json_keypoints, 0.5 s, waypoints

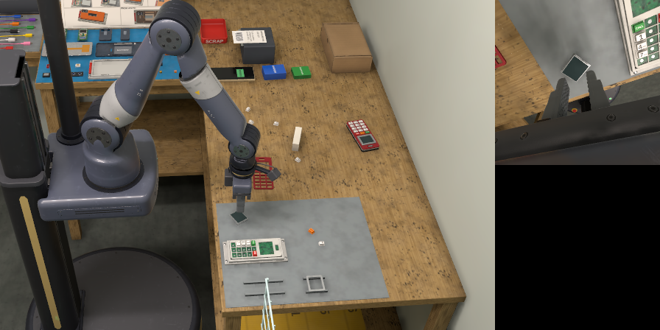R 395 -111 65, -1 0 -100, -11 -99 0, 27. Base. Camera 223 -1339 1410, 11 71 -70, 99 -11 4
{"arm": {"points": [395.9, -110.6, 184.7, 397.5, -87.1, 64.7, 392.4, -134.1, 64.7]}, "base": [0.0, 0.0, 0.000]}

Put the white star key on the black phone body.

{"arm": {"points": [429.0, 93.2, 184.2, 436.3, 117.5, 64.3, 420.7, 69.7, 64.2]}, "base": [-0.1, 0.0, 0.000]}
